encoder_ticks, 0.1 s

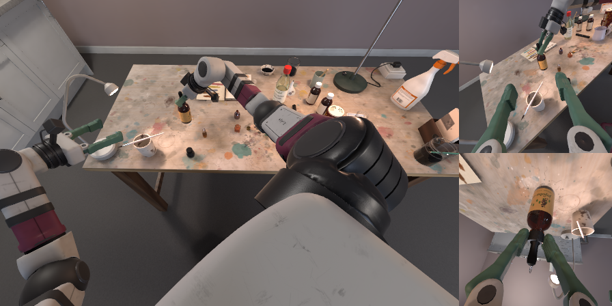R joints 37 36 54 -124 62 143, 628 -302 177, 59 27 -76, -39 92 3, 26. L joints 42 0 81 61 -78 129, 582 -27 262, 25 -90 -37, -97 -25 -3, 70. Torso joints 880. Camera 100 -48 674, 38 -37 -85, -69 -72 0
2466,2452,2666,636,2758,3679,26,2528,2051,2973,2743,1157,3511,70,880

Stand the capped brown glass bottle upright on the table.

2458,2460,2584,654,2694,3624,13,2528,2052,2974,2744,1157,3510,70,880
